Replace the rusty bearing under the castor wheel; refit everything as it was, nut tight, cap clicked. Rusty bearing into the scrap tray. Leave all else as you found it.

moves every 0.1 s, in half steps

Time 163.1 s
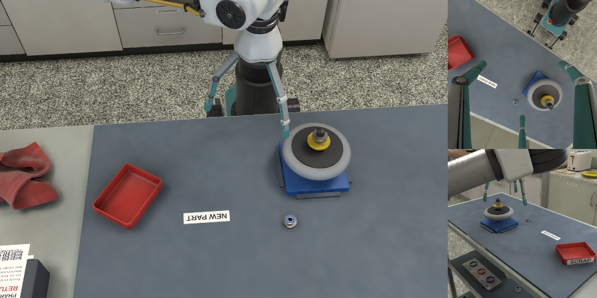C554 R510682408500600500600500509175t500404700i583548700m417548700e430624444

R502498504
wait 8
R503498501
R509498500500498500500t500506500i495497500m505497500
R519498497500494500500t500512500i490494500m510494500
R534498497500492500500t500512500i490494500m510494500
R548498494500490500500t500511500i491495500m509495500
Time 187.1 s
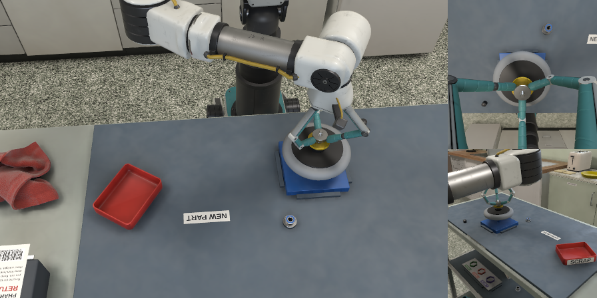C554 R545707401500600500406500535026t500481667i517509666m483510667e461640430

R502496504500356500500t500506498i493496497m506497497
R502496504500356500500t500506497i493496496m507496496
R502496504500356500500t500507497i491495495m508495496
R502498504499356498500t500508496i490494494m510495495
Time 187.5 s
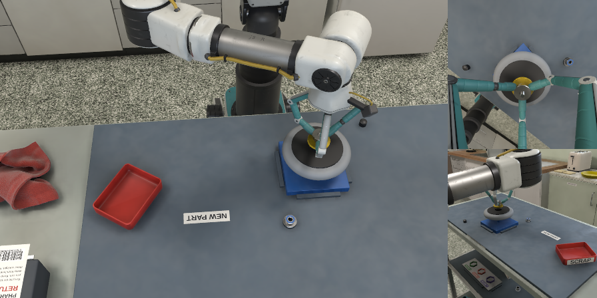C554 R545707401500600500410500457026t500481667i517510667m483510667e461642430

R502498504500356500500t500509496i490493494
R502498504500358500500
R502496504500358500500
R501496502500358500500
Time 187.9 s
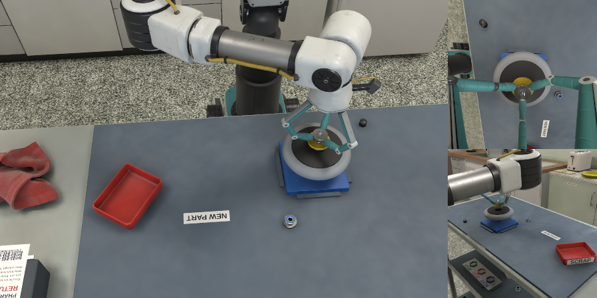C554 R545707401500600500469500405025t500482667i517510666m483510667e461643430

R501496502500356500500t500507497i491494495m509494495
R501496502498356501500t500508496i490493494m510494494
R502498504500356500500e500500500
R502498504500364500500
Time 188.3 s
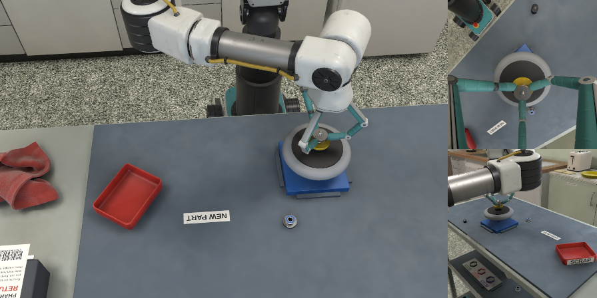C554 R545706401500600500538500408026t500481667i516510666m483510667e461644430

R502496504500402500500
R502496504500444500500
hold
hold
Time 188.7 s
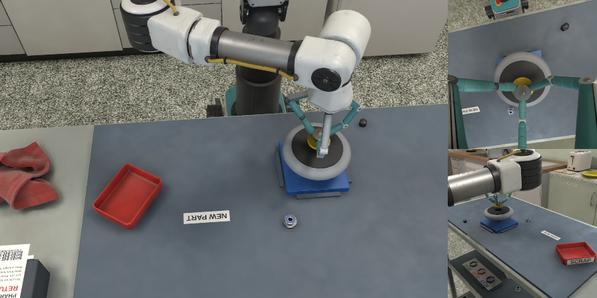C554 R545706401500600500580500440026t500481667i516510666m483510667e461644430

hold
hold
R502498504500504500500t500504498i495496497m506497497
R502498504500512500500t500499500i499500500m501500500
R502498504498528501500i501500500m499500500
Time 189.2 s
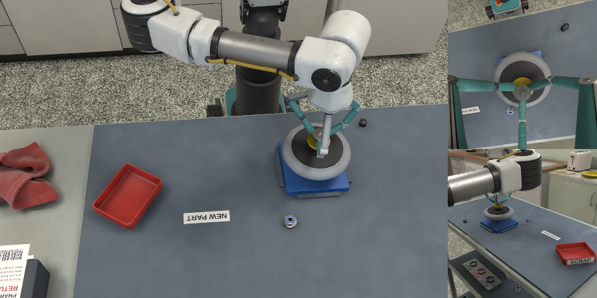C554 R545706401500600501579500439027t500481667i517510667m482510667e461644430

R501498502498548501500t500498500i501501500m499500500
R501498502498580501500t500498500i502501500m498500500
R503498501500610500500t500497500i502502500m498501500
R501498502500630500500t500495500i505503500m496502500
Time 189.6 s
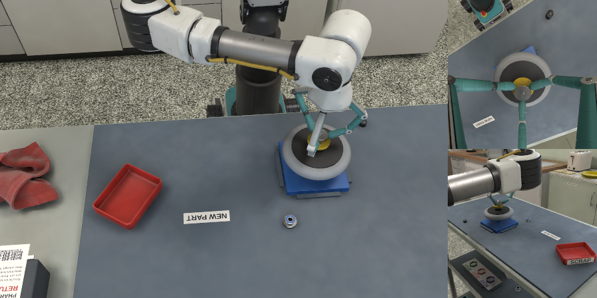C554 R545706401500600500551500414032t500478667i519512667m480511667e461643430

R503498501500640500500i504502500m497502500
R501498502500642500500
R501496502500644500500
R502496504498644501500
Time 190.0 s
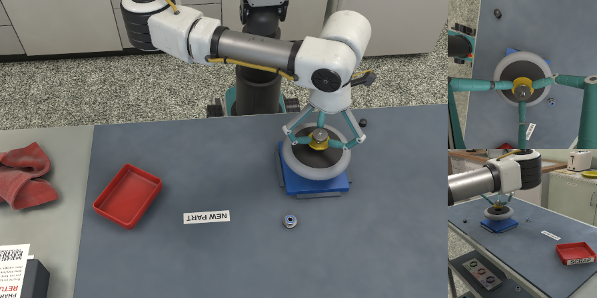C554 R545707401500600501474501403040t500474667i523514667m477513667e461643430

R502496504498644501500e496490502
R504498503498644501500
R504498503500644500500
R501498502500644500500
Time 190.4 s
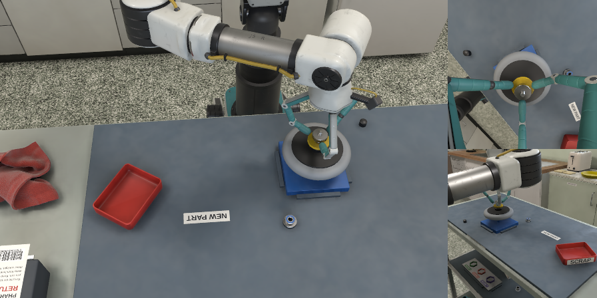C554 R545706401500600500412500452040t500474667i523514667m477513667e461641430

R501498502500644500500
R501498502500644500500
R502498504500642500500
R502498504500642500500e496490502
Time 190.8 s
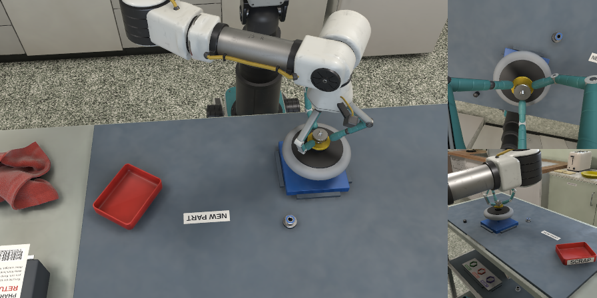C554 R545706401500600500405500531040t500474667i523514667m477513667e461641430

R502498504498642501500
R501498502498644501500
R503498501500644500500
R503498501500644500500
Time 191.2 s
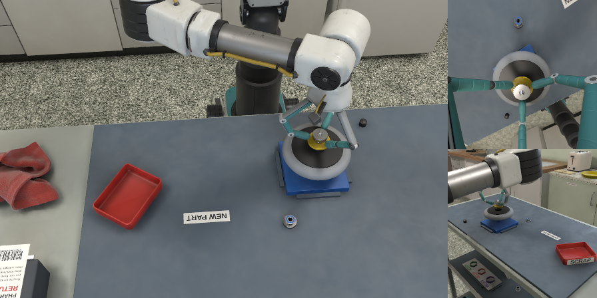C554 R545706401500600500456500590040t500474667i523514667m477513667e461638431

R503498501500644500500
R502498504500644500500
R502496504500644500500
R502498504500644500500
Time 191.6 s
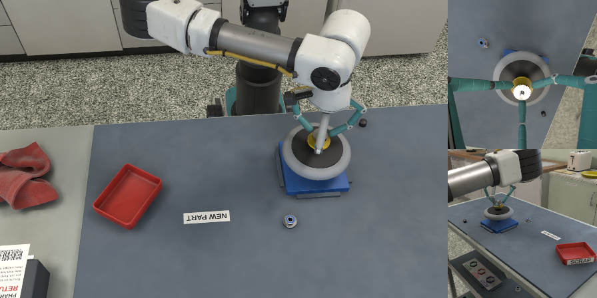C554 R545706401500600500535500594040t500474667i523514667m477513667e461637431

R501498502500644500500e501488502
R501498502500644500500
R501498502500636500500
R502496504500598500500
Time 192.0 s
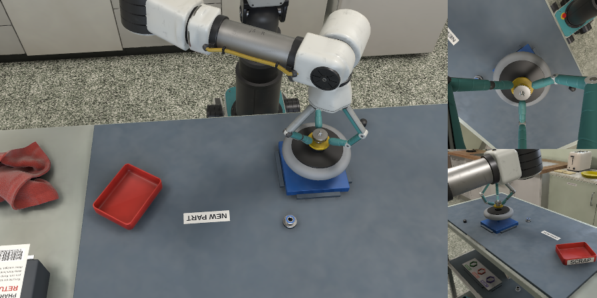C554 R545706401500600500592500540040t500474667i523514667m477513667e461635431

R502498504500554500500
hold
hold
hold
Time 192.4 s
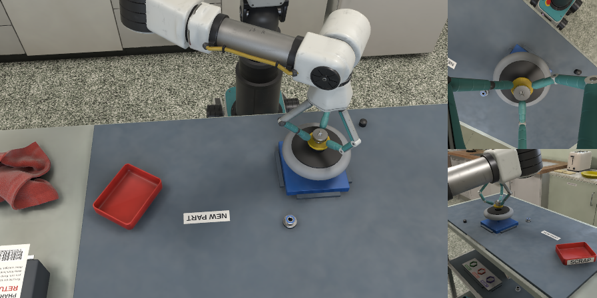C554 R545706401500600500599500517040t500474667i523514667m477513667e461634431

hold
R503498501500498500500t500504500i496497500m504498500
R503498501500496500500
R503498501500492500500t500504500m504498500
R502498504500484500500t500504500i496498500m504498500
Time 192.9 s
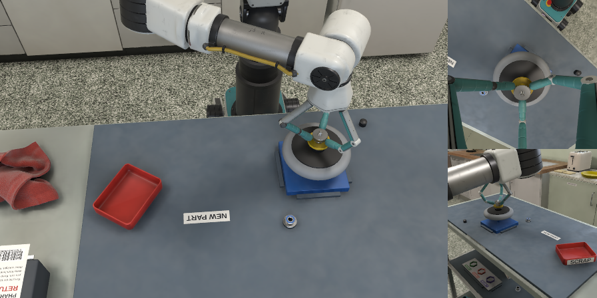C554 R545706401500600500598500519031t500478667i519511667m481511667e461634431

R502498504500466500500t500504500m504498500
R502498504500444500500t500499500i496498500m500499500
R502498504500412500500t500502499i498499499m503498498
R501498502500386500500t500506497i495496497m508496496
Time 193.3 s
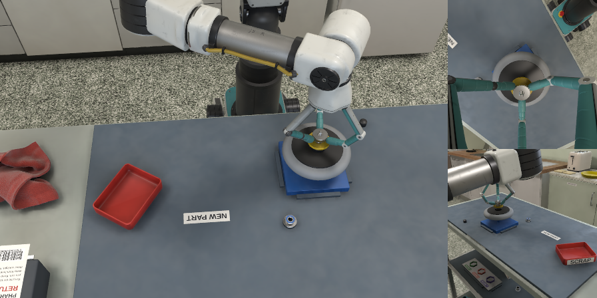C554 R545706401501600500590499544029t500478667i516510667m481510668e461635431

R501498502498368501500t500510495i492494495m511495494
R501498502498362501500e504506498
R502498504498358501500
R502496504500358500500
